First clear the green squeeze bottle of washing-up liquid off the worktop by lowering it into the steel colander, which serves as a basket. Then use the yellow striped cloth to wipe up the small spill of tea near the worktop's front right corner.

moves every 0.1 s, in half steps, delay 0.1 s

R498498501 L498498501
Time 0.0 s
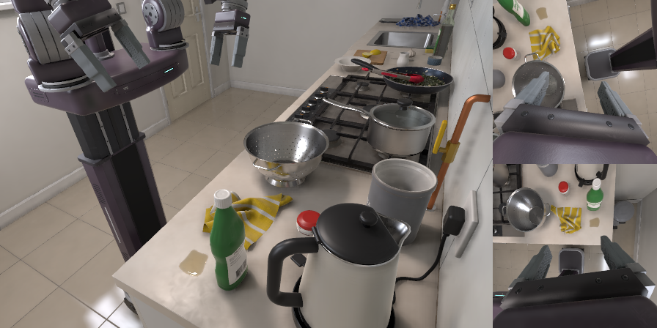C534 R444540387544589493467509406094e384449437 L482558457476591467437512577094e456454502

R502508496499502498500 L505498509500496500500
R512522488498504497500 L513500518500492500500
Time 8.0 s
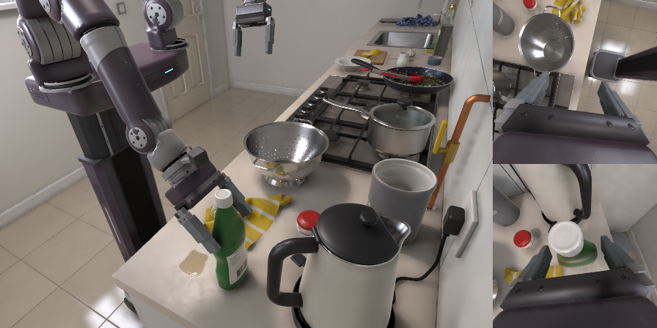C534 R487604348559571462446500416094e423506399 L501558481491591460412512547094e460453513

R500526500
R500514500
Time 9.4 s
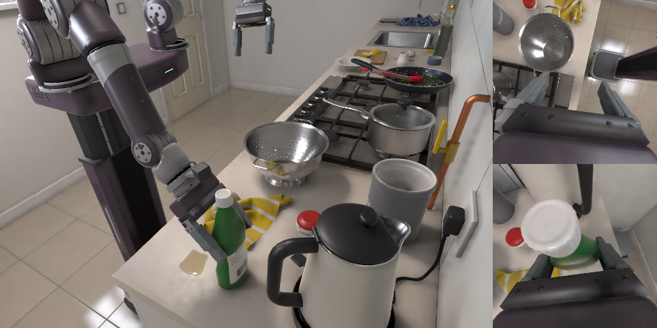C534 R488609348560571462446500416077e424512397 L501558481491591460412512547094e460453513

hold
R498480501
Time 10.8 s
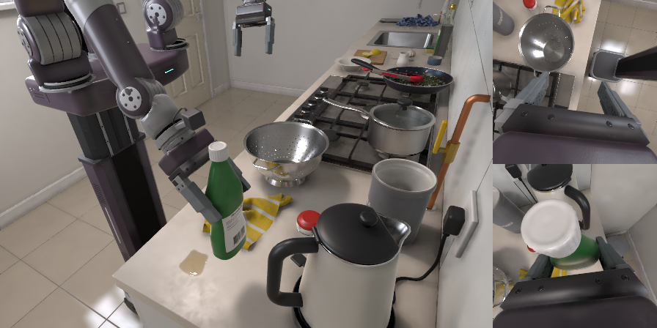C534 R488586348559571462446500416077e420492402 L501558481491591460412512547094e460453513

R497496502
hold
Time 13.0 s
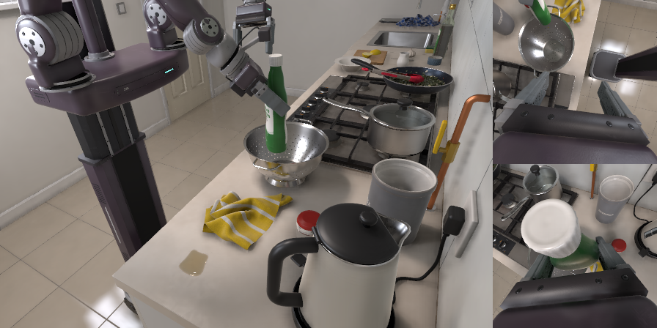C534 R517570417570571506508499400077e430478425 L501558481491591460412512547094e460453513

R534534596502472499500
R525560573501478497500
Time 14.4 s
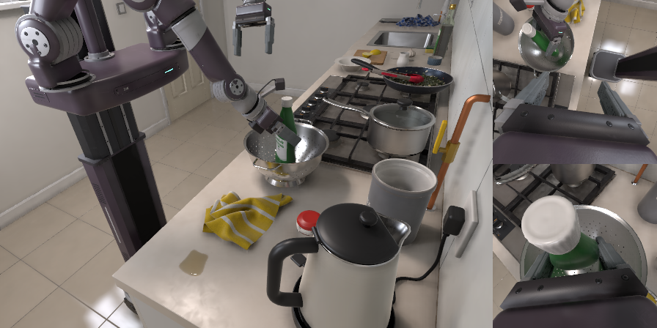C534 R526604439568570521530499405077e446506430 L501558481491591460412512547094e460453513

R497498499500500500500
hold
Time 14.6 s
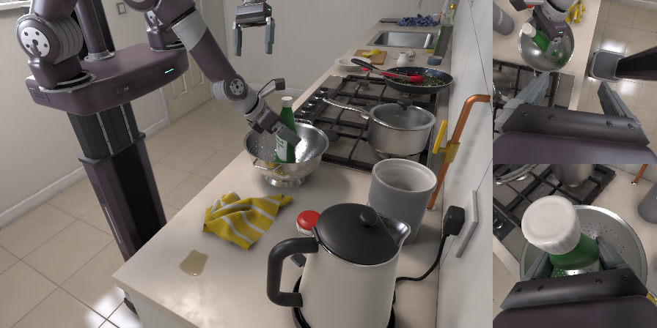C534 R526604439568570521530499405077e446506430 L501558481491591460412512547094e460454513

hold
hold
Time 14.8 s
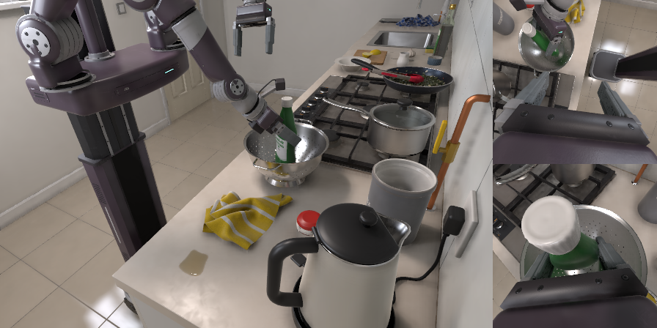C534 R526604439568570521530500405077e446506430 L501558481491591460412512547094e460454513

hold
hold
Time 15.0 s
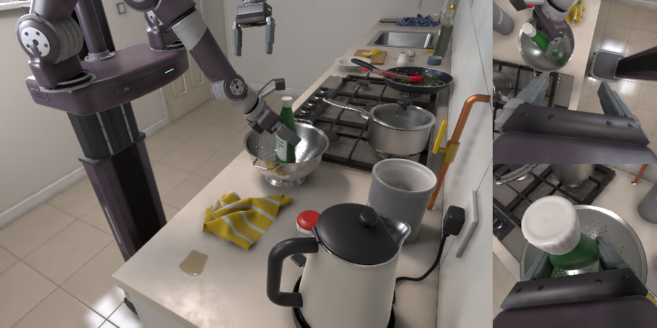C534 R526604439568570521530499405077e446506430 L501558482491591460412512547094e460453513

hold
hold
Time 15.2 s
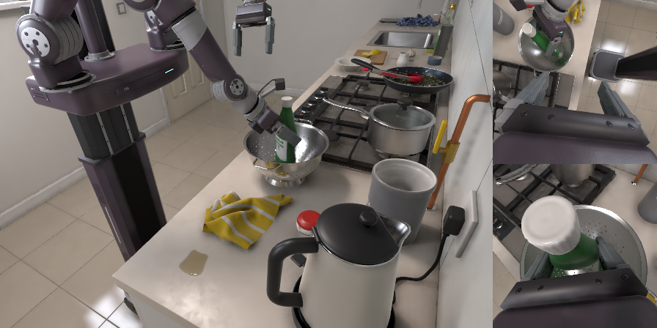C534 R526604439568570521530499405077e446506430 L501558482491591460412512547094e460453513

R497498499500500500517
hold
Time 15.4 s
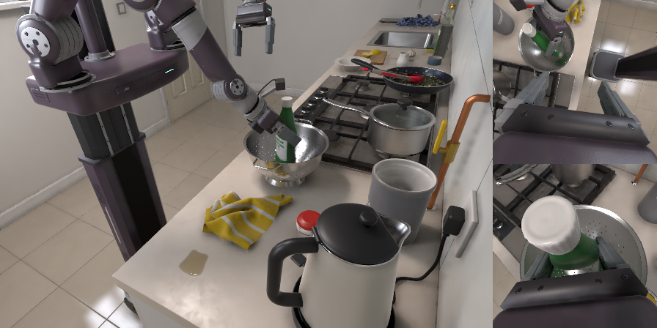C534 R526604439568570521530499405078e446506430 L501558481491591460412512547094e460453513

hold
hold
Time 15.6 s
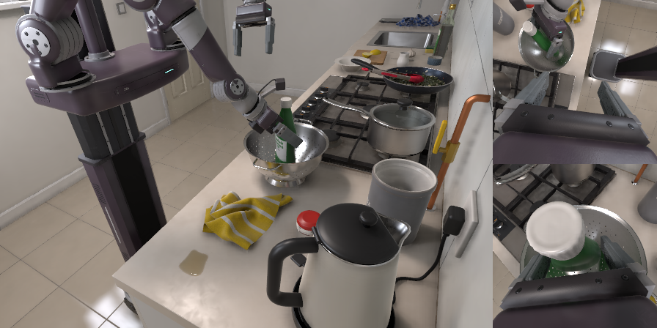C534 R526604439568570521530499405094e446506430 L501558482491591460412512547094e460453513

hold
hold
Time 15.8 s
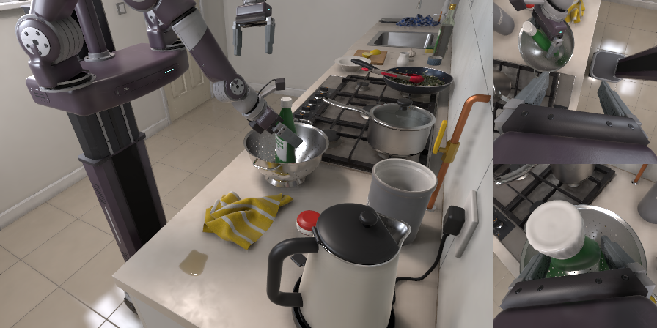C534 R526604439568570521530499405094e446506430 L501558482491591460412512547094e460453513

R495496499
R482486497
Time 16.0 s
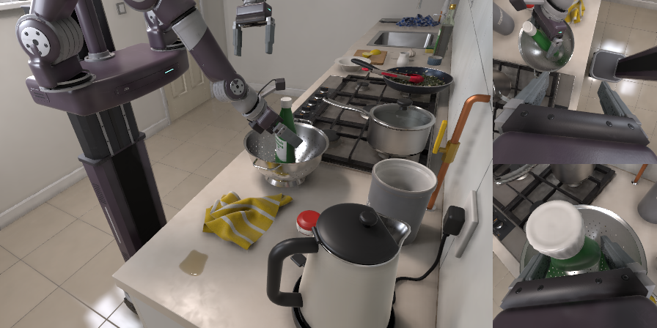C534 R526604439568570521530499405094e446506430 L501558482491591460412512547094e460453513

R467474492
R449450484
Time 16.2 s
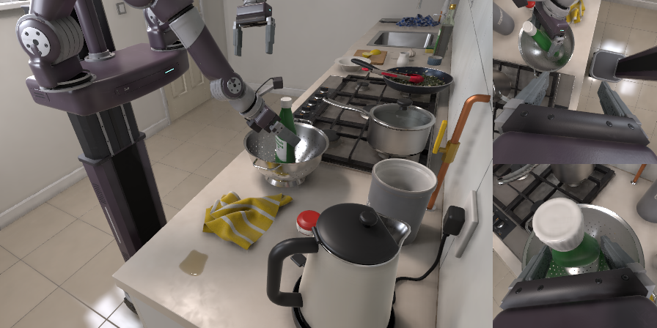C534 R524603439568571521530499405094e445505430 L501558481491591460412512547094e460453513

R432434476
R424438462501504502500
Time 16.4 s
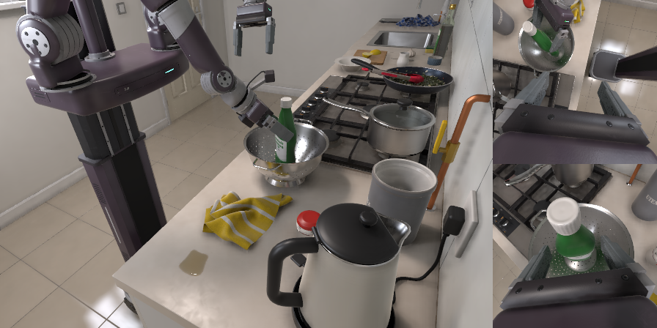C534 R517596436568570521530499404094e441499429 L501558482491591460412512547094e460453513

R423456446499510503500
R429480428500516504500
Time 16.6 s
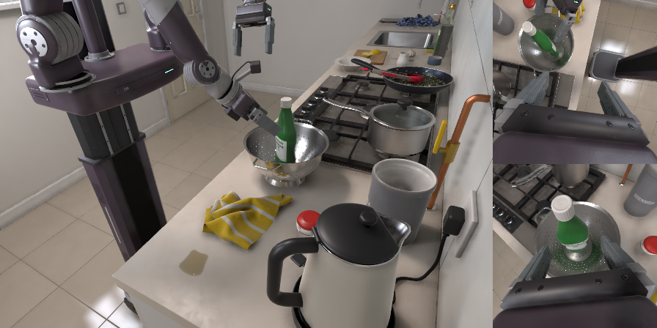C534 R509589432568570519527500404094e434491427 L501558482491591460412512547094e460453513

R435500415500520504500
R437508410500522504500
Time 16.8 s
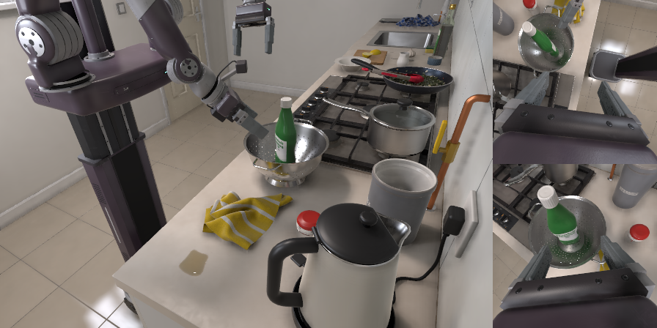C534 R502588423569571515521500402094e429487424 L501558482491591460412512547094e460454513

R436512408499524505500
R437516407499524505500
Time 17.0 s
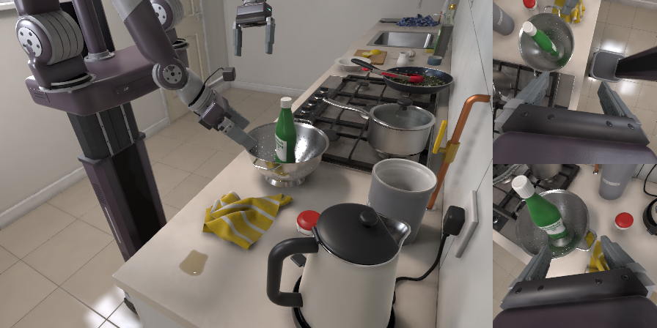C534 R496589416569572510514500401094e425486421 L501558481491591460412512547094e460454513

R438524411500524504500
R447548427499520503500
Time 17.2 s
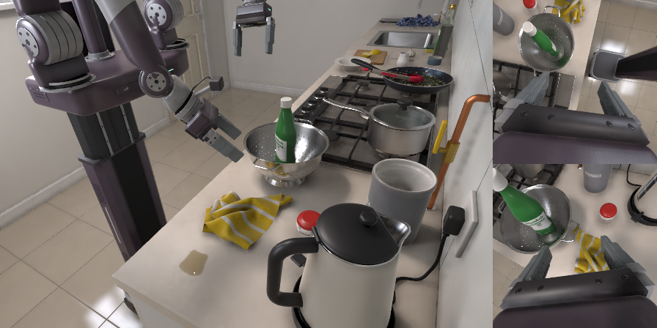C534 R488591403568573503504501400094e422486417 L501558481491591460412512547094e460454513

R463574445498514504500
R480586470
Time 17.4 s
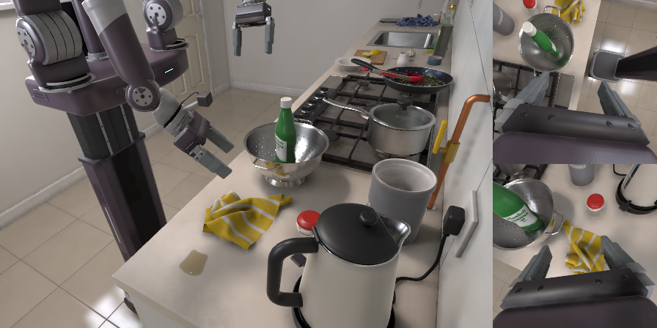C534 R483598396567574499497501400094e421490412 L501558481491591460412512547094e460454513

R489582490498504501500
R495562499
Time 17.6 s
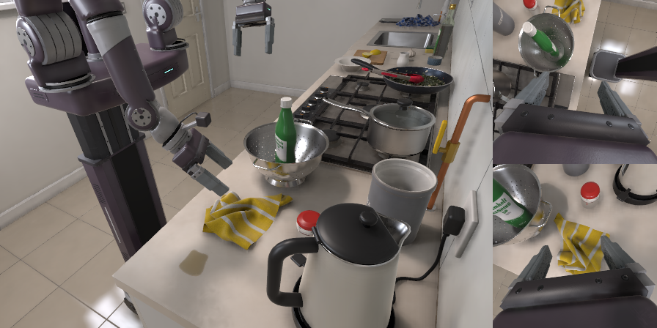C534 R482607393567575498496501400094e423497409 L501558481491591460412512547094e460454513

R496536500
R494514501
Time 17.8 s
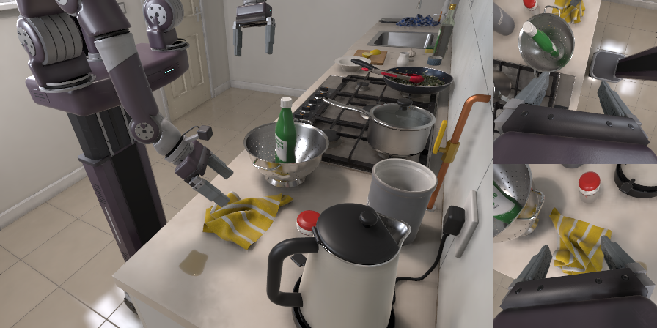C534 R482613393567575497495500400094e425504407 L501558481491591460412512547094e460454513

R496502500
R498500501
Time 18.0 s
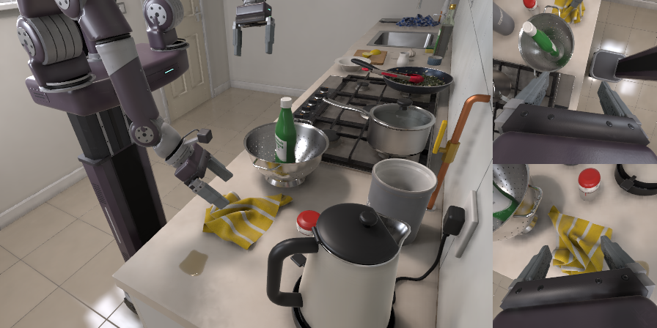C534 R481615393567575497495500400094e425505407 L501558481491591460412512547094e460453513

hold
R500504500
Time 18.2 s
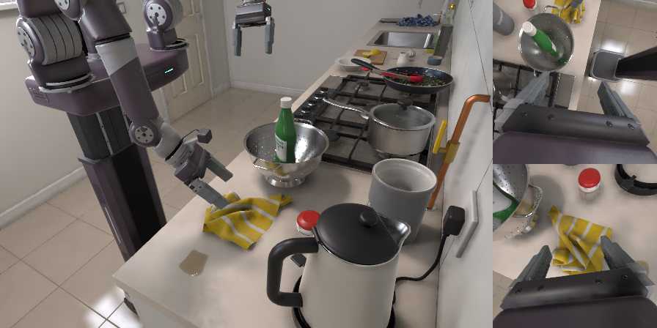C534 R481615393567575496495500400094e425506407 L501558481491591460412512547094e460453513

R507520500
R514542501
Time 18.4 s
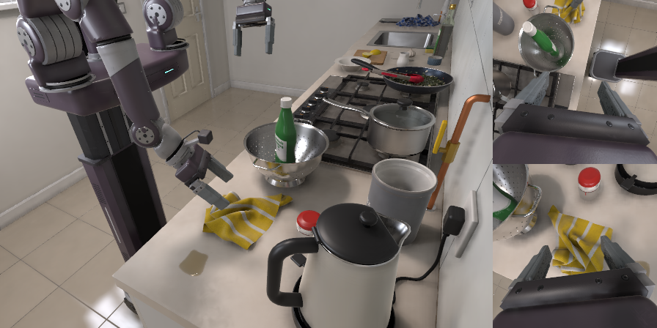C534 R482616393567575496495500400094e425506407 L501558481491591460412512547094e460454513

R519562500501500497500
R516568500
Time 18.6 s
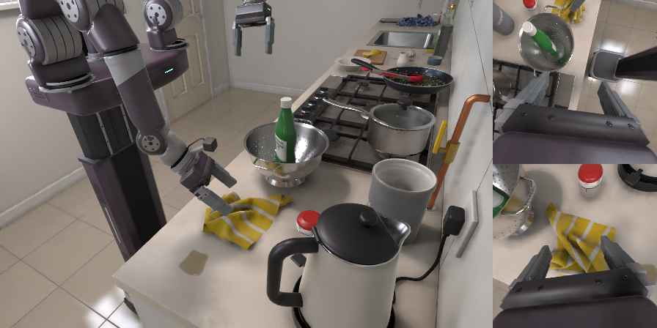C534 R484622393567574497495500400094e427511407 L501558481491591460412512547094e460454513

R509556499
R500536500
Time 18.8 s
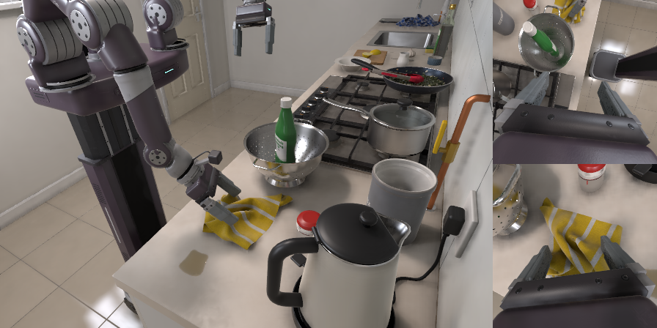C534 R486629393567574497495501400094e430519406 L501558481491591460412512547094e460454513

R497520502
R497510502
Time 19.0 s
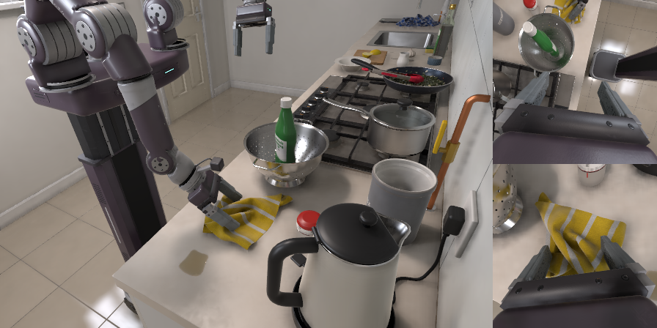C534 R486633393567574497495501400094e431523405 L501558481491591460412512547094e460453513

R498504501
hold
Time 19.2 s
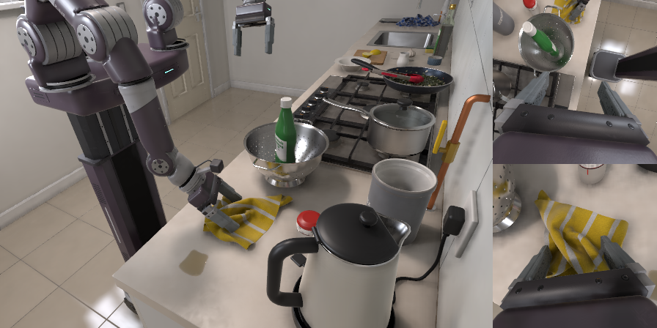C534 R486634393567574497495500400094e431524405 L501558481491591460412512547094e460453513

hold
hold
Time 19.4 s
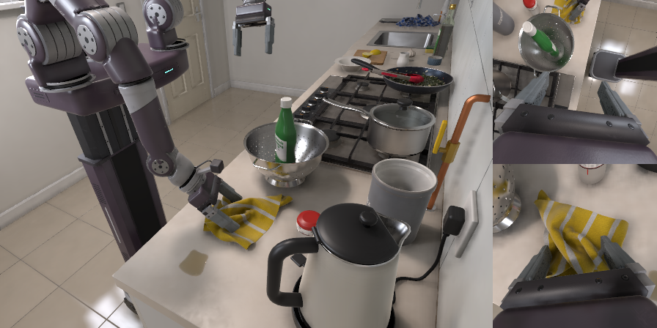C534 R486634393567574497495500400094e431525405 L501558481491591460412512547094e460453513

hold
R497500499
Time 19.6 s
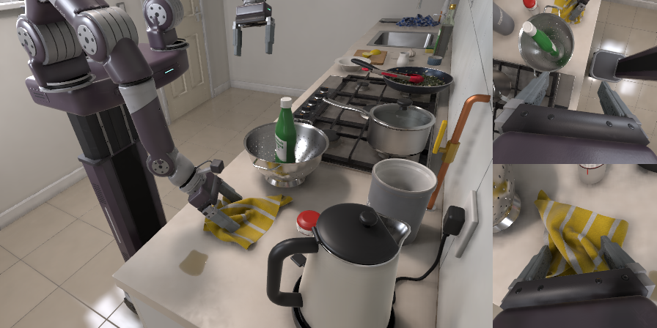C534 R486634393567574497495500400094e431525405 L501558481491591460412512547094e460454513

hold
hold
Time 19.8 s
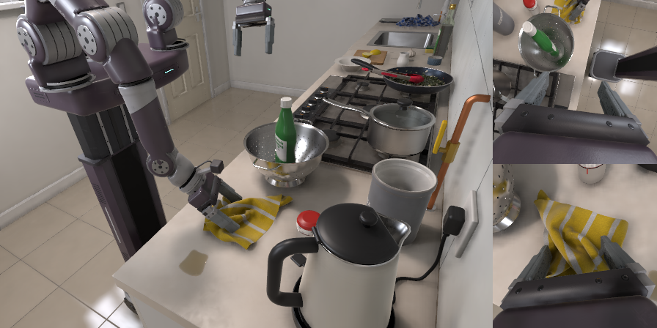C534 R486634393567574497495500400094e431525405 L501558481491591460412512547094e460453513

R500500500500500500460
R500500500500500500490
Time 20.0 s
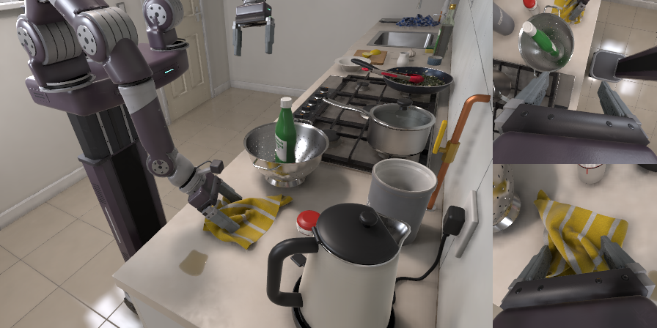C534 R486634393567574497495501400091e431525405 L501558481491591460412512547094e460453513

R498500501498500501490
R498500501498500501490
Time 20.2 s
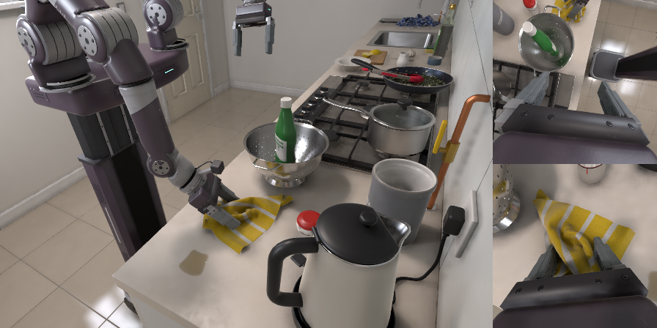C534 R486634393567574497495500400082e431525405 L501558481491591460412512547094e460454513

R498502501500500500490
R497502499500500500490
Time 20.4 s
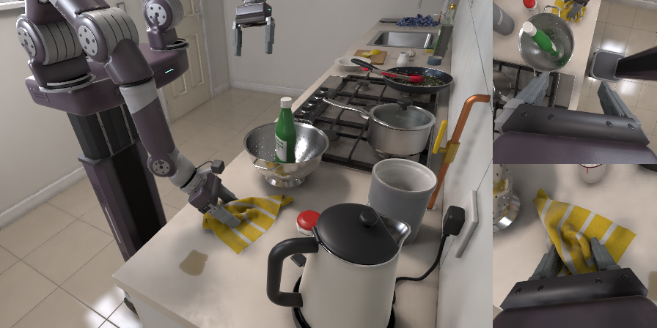C534 R486634393567574496495500400059e431525405 L501558481491591460412512547094e460454513

R497502499500500500490
R498504501500500500490
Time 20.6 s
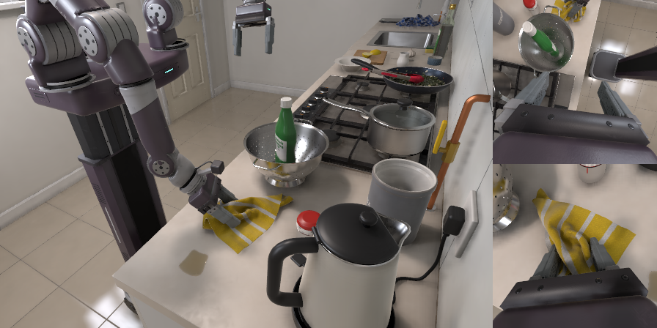C534 R486635393567574496495500400051e431525405 L501558481491591460412512547094e460453513

R498502501500500500490
R498502501500500500490
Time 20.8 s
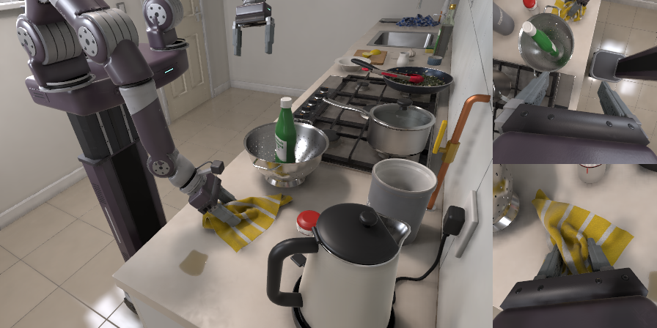C534 R486635393567574496495500400045e431525405 L501558481491591460412512547094e460453513

R498502501500500500490
R497502502500500500490
